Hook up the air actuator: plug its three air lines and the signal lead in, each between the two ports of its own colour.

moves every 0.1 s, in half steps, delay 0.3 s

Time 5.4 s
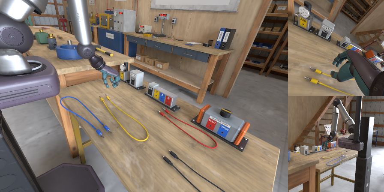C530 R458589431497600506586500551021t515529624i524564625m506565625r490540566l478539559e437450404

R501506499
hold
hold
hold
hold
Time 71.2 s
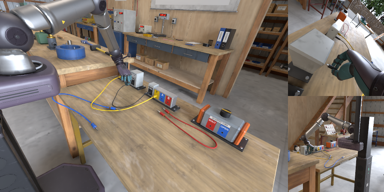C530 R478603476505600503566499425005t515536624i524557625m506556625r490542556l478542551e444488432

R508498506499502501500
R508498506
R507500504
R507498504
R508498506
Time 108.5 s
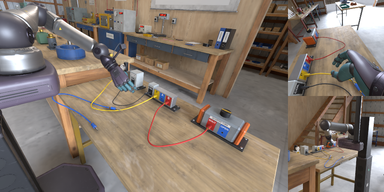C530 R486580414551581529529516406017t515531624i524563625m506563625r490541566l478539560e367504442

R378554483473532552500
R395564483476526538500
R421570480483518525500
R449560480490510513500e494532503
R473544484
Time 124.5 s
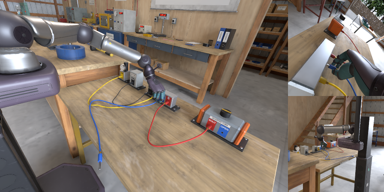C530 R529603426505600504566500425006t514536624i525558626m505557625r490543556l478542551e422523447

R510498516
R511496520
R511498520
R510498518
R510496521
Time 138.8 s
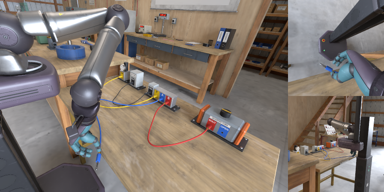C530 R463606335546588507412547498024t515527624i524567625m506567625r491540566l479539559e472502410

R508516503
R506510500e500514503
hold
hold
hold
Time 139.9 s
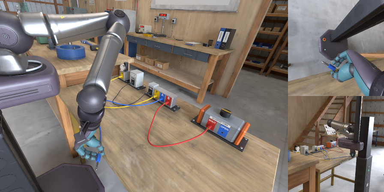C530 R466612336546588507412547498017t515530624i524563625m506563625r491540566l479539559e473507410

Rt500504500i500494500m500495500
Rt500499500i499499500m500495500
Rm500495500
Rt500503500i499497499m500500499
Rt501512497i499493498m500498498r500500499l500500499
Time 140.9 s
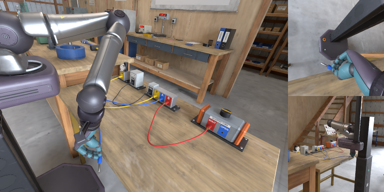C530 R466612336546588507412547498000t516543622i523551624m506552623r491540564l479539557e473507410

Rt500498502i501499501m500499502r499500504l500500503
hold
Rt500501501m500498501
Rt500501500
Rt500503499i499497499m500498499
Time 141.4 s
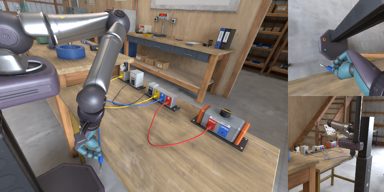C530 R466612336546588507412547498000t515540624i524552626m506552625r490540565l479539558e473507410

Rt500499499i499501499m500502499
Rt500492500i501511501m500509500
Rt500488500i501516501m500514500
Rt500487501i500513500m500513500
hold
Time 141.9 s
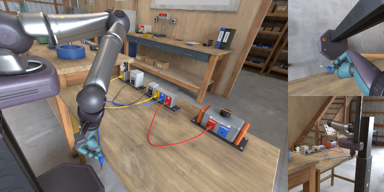C530 R466612336546588507412547498000t515540624i523551625m506552625r490540566l479539559e473507410

Rt500497500m500503500
hold
hold
hold
R500502500
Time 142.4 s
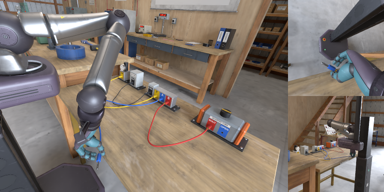C530 R466612336546588507412547498023t515528624i524566625m506566625r490540566l479539559e473507410

R503506500
R503506500
R501504499
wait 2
Rt500505500i500495500m500495500
hold
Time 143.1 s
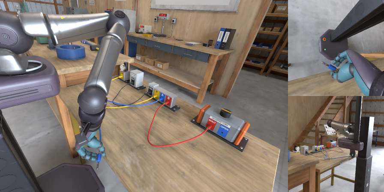C530 R467613336546588507412547498023t515528624i524566625m506566625r490540566l479539559e473507410

Ri500495500m500495500
Rt500504500i500495500m500495500
Ri500495500m500495500
Rt499499500i500499500m500495500
Rm500495500
Rt500502499i500497499m500500499
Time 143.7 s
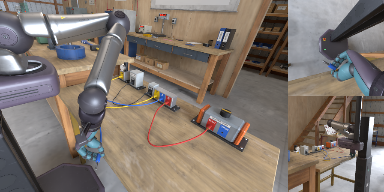C530 R467613336546588507412547498013t516532624i524560626m506560625r490540566l479539559e473507410

Rt501511497i499494498m500497498r500500499l500500499
Rt502519494i498491497m499495496r500500497l500500497
Rt502519494i498491497m499493497
Rr500500497
Rt501514496i499492498m500494498r500500497l501501498
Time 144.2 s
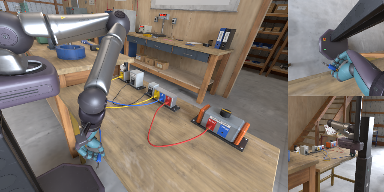C530 R467613336546588507412547498010t515532624i524558625m506557625r490540566l479539559e473507410

Rl501501498
Rr500500497l501501498
Rr500501497l500500498
hold
Ri498492497r500501497l500500498
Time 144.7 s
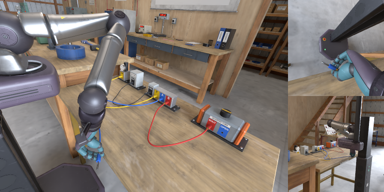C530 R467613336546588507412547498008t515533624i524558626m506556625r490540561l479540555e473507410

R500498500
R500486500
R503470500500498500500r500501499l500501499
R508448503494490497500
R518430507486478494500e450458549
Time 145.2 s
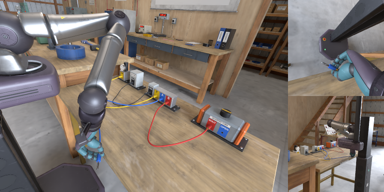C530 R467613336546588507412547498008t515533624i524557626m506556625r490541557l478541552e473507410

R534420514477466489500r500501499e424458579
R548418520472458486500e407466590
R561424524466452483500t502517495i499491497m499492497
R569432527463448483500t502519494i498490496m499492496r499501500
R575442530460446483500t503521493i498489496m499491495
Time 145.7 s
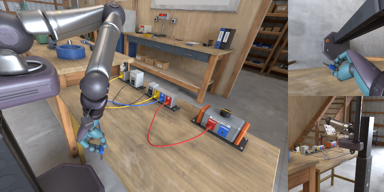C530 R471599338549587506415549480008t514533624i523557626m506556625r490542556l478542551e461498423

R576448531459448484500m500490495e400522566
R579456534459448484500e407538559
R581462535458448486500e417548549
R583466538458450486500t502518494i498490496m499492496l500500499e425554541
R582472540458450486500t502520493i498489496m499491496e435560531
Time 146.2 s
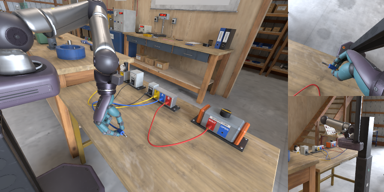C530 R486586344557582503436547439008t515534624i524557626m506556625r489543556l478542551e442497437

R579480540462456487500e448560524
R569488538467462490500t502521493i498488496e459556518
R555494533476474493500t502518494i498490496m499492496
R541500527486484497500t502516495i498491497r500500499
R524502516m500493497
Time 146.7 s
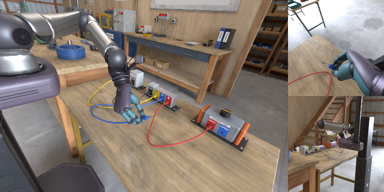C530 R507578354565576501474523406008t515534624i524557626m506556625r489543556l478542551e424512446

R510500504499498499500
R501500499
hold
hold
hold
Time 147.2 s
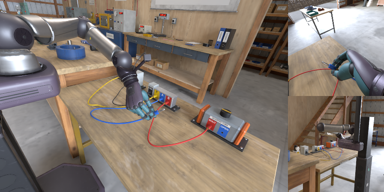C530 R514578358566575501484515402008t515534624i524558626m506556626r490543556l478541550e423516447

hold
hold
R501500496
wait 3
B500499500
B501492500
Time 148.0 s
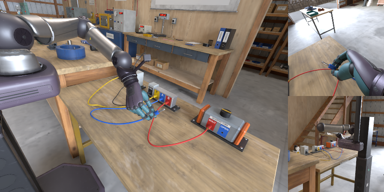C530 R514578358567575501484515402008t515534624i524558626m507556626r490543555l478541550e423516447

B503478500
R503500494 B505462501
B506450501
B507445501
B507445500
B507451500
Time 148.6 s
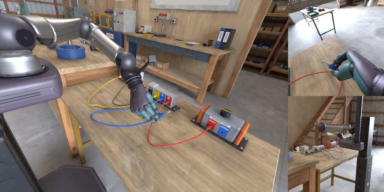C530 R523578351567574501484515402008t515534624i524558626m507556626r490543555l478541550e435516437

B505461500
B503475501
B501490501
hold
hold
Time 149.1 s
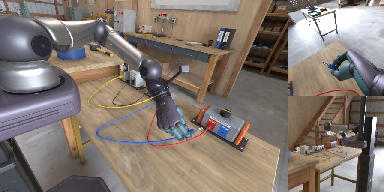C530 R544578334566575501484515402008t515534624i524558626m507556626r490543555l478541550e453516422

hold
hold
hold
hold
hold
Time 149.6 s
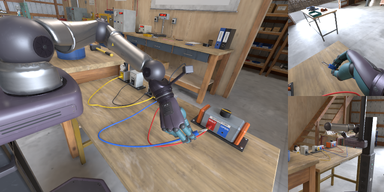C530 R544578334567574501484515402008t515534624i524558626m507556626r490543555l478541550e452516422

R501496499499496501500
R507494499499490501500
R516494501497482503500
R523498506494474503500
R535504510493464504500e523506494
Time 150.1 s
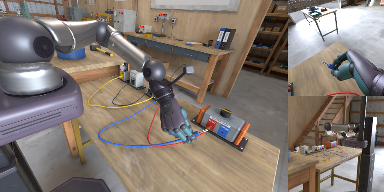C530 R544578334567575501485515402008t515534624i524558626m507556626r490543555l478541550e453515422

R544508513490456504500e525542494
R554516517490448504500
R561520519490444501500i498490497
R566526522490442499500t502519494i498489496m499491496
R571532523493442496500t502521493i498488496m499490495
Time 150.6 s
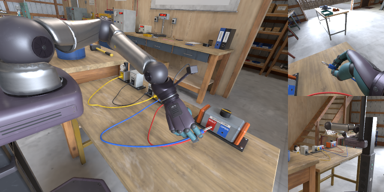C530 R551578336563577513507511401008t515534624i524558626m507556626r490543555l478541550e457515421

R575542527494442494500t502522492i498487495
R578550527496444493500m499490495e544616445
R571554523496454493500e537598446
R559552520497468494500e530572453
R541540513500482497500e521534473
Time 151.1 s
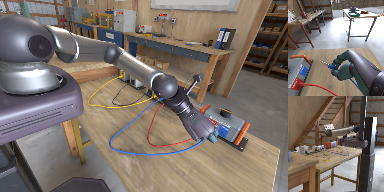C530 R566585343553578533549504413008t515534625i525557626m507556625r490543555l478541550e465540415

R524526507e516508487
R511512503501498499500t502519494i497489496m499491496e508496497
Rt501516495i497491497m499492497e503496500
hold
hold
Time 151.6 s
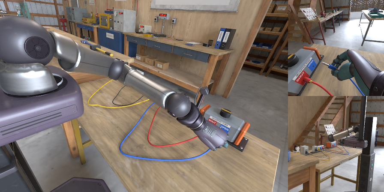C530 R578595347547577544568500427007t515534625i525557626m507556625r490543555l478541550e472553407

hold
hold
hold
R497498500
hold
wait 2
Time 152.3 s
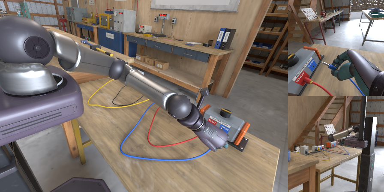C530 R578596348547577544568500427008t515533625i524557626m506555626r490543555l478541550e472553407

R504510504489500511500
R510522510479502524500
R517526517472504534500
R520526520467504538500t501518494i498489496m499492496e524446507
R525520526463504539500t502520493m499491495e525456500
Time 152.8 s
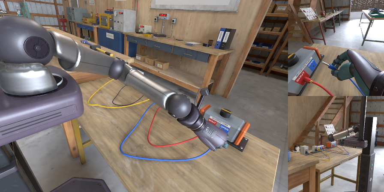C530 R578596348545578543568500427008t515533625i524557626m506556626r490543555l478541550e472552407

R530514527463504539500t502522493i497488496m499490495e525476492
R530508527466504537500t502523492i497487495
R527504521470504532500
R520502514476502524500
R513500510484502515500
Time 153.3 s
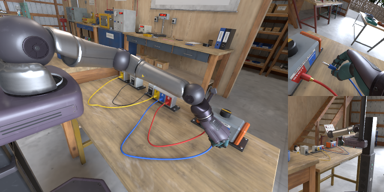C530 R583603353521596520566501425008t515533625i524557626m506555626r490543555l478541550e477542408

hold
R500498500497500503500
hold
Rt502517494i498490496m500492496
hold
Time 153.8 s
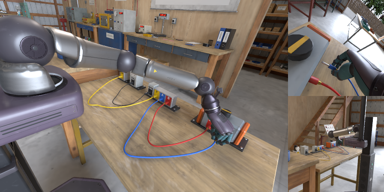C530 R586604356503600503564500423007t515533625i524557626m506555626r490543555l478541550e482543404

R500498500
R503498503
R506498506499502501500
R507498504
R508498506499502501500
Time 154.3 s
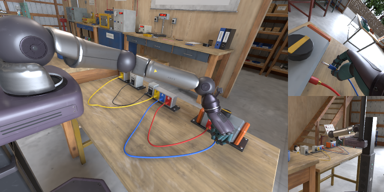C530 R586604356503600503564500423008t515533625i525556626m507555626r490543555l478541550e482543404

R507498507
R507498507
R507498507
R507498507
R507498507
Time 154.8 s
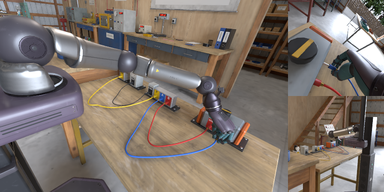C530 R588603357502600501563500422008t515533625i525556626m507555626r490543555l478541550e483543403

R507500507t501519494
R508498506t501521493i497489496m499491495
R507498504t502523492i497488496m499490495
R504498504
hold
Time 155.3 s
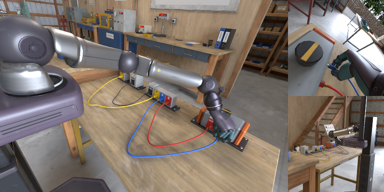C530 R590604359502600501563500422008t515533625i525557626m507555626r490543555l478541550e484542403

Ri497488495
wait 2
R501498504t504532486i496483493m498486492r500500501l501500501
R503498506t505537483i496481492m498483491
Rm498483490
Ri495481491r500500499
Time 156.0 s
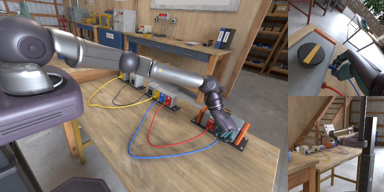C530 R591604360502600501563500422007t515533625i524556626m507555626r490543556l478541550e485542402

Rt505537482m499483490
hold
Rt505538482i500480492
hold
R501500501
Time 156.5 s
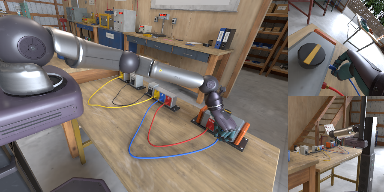C530 R591604360502600501563500422007t514533625i518556626m506555625r490543556l478541551e485542402

R501502504e500510497
R504502507
R506502509
R508500511
R510498516
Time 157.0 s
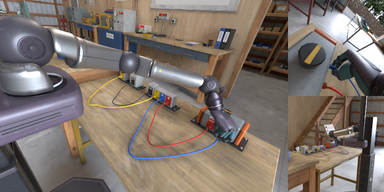C530 R591604360502600501563500422006t514534625i523556626m506555625r490543556l478541551e485543402

R511498520
R511496523
R513496524
R514496528
R517496531
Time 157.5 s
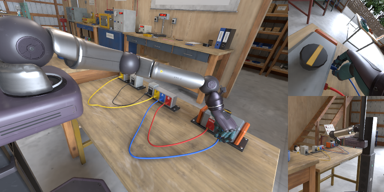C530 R592604360502600501562500422006t512534624i524556626m505556626r490543556l478541551e486544401

R514498526
R515498530
R518498533
R523498534
R524498535
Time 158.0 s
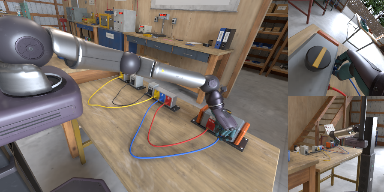C530 R593604362501600500562500421006t511534624i524556627m505556626r490543556l478541551e487543400

R525498537
hold
hold
hold
hold
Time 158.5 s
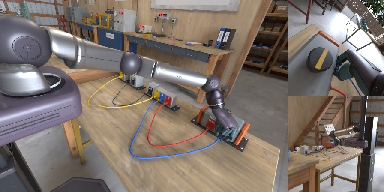C530 R594604363501600501562500421006t507536624i524556627m505558626r490543556l478541551e488543399

hold
R503488511t510525490i497487495m500485493
R500486508t503509498i499496499m500495498
R499488507t500499500i500501500m499501500
Rt500497500i500502499m498503499
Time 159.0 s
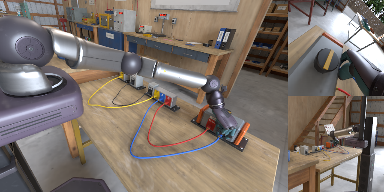C530 R595605365502600503562501422000t506539623i523552625m505556626r490543556l478541551e488543399

R496490501497496500500t501495500i500504499m499504499
R493490493499494499500t506489501i500512499m500508498r500498504l500500503
R490492487500492497500t509488501i500512499m501508498r500499504l500499503e489502508
R487494482501492499500t508493501i500511499m501506498r500498507l501497504e490504507
R485498482501494499500t504499501i500503500m501501500l501498505
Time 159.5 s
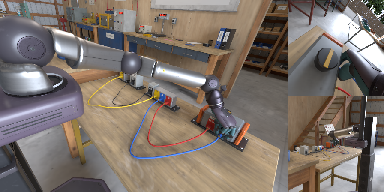C530 R595604365503600502564500423012t506533623i523559625m505563626r490542556l478541552e487542401

R485498482503494497500t502502500i500499500m501498500r500500504l500500503
R489498486t501502500i500497500r500500502l500500503
R492498489501496499500i500497500m500498500r500500502
R494498491
Rr500500502l501500501
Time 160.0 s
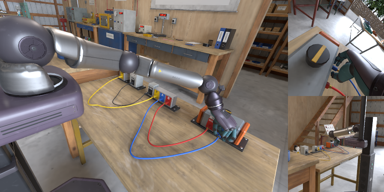C530 R592604362504600504567500426024t514527624i523567625m506567625r490541564l478539557e485543402

hold
hold
Rt500504500i500497500m500495500
hold
R497498497t500504500i500497500m500495500
Rt500501500i500497500m500495500
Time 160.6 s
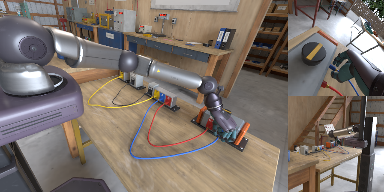C530 R592603361505600505568500427022t515528624i523565625m506565625r490541566l479539559e484542403

Rt500499500i500497500m500495500
Ri500497500m500495500
Ri500496500m500495500
Rm500495500
Ri500496500m500499500
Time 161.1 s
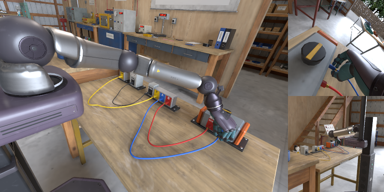C530 R591603361505600505568500427013t515530624i523560625m506557625r490541566l479539559e484542403

Rt501509498i500498499m500496498r500500499
Rt502522493i498491497m499490495r500500497l500500498
Rt504533486i497486493m498484491
Rt504535484i497484493m498483490r500500497l501500497
Rr500500497
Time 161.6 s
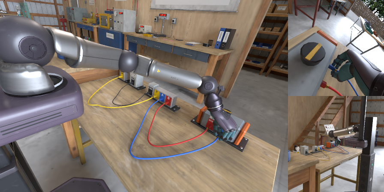C530 R591603361505600505568500427009t515532624i523557625m507554625r490541565l479539559e484542403

Rl501501498
Rt504534484i497484493m497483490r500500497l500500498
Rl500500498
hold
Rt504534484i498483493m498482490r500501497l500501498
hold
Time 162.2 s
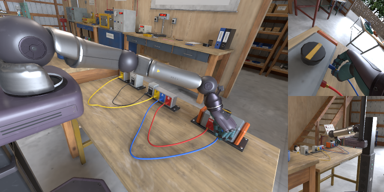C530 R591603361505600504568500427007t515533624i523557625m507553625r490541561l479539555e484542403

hold
R503498503t504535484r500501498l500501498
R507498507
R510498510501498499500
R510498516
R511498520
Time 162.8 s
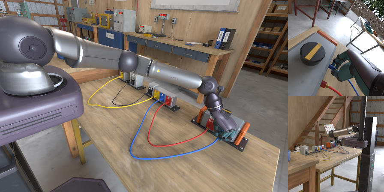C530 R591603360505600504568500427006t515533624i525556625m507553626r490541557l478540552e484542403

R513498524
R514496526
R515496530
R517496531
R520498534
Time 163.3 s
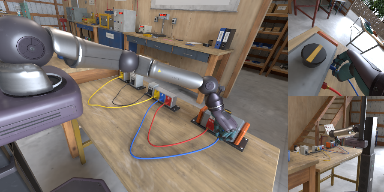C530 R592603361505600504568500426006t512533624i525556625m506553626r490542556l478541551e485542402

R523498537
R524498538
R524498538
hold
hold
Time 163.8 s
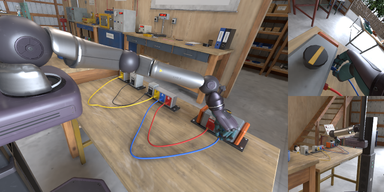C530 R593603361504600504567500426006t510533624i525555625m506553626r490542556l478541551e486542401

R520498540t510540481i495483492m499479488r499501499l500501500
R515498541t511542479i494481492m499478487
R518498544t511543478i493481491m499477486
R521500547i491482492
R515502533t510542478i491478490m499475486
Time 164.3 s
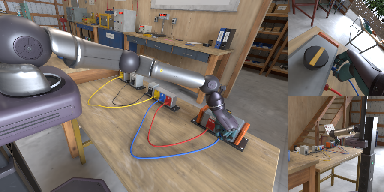C530 R593603361504600503567500425006t509533624i528554624m505553626r490542556l478542551e486542401

Rm499475485
hold
hold
R508502525
R506502520e494506503
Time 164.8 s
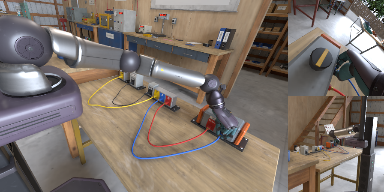C530 R595603363504600503567500426006t510534624i526557626m505555627r489543556l478542551e487541401

R500504514
R497504508
R493504504
R492504500
hold
R493504501t509542477i492476489m498474484
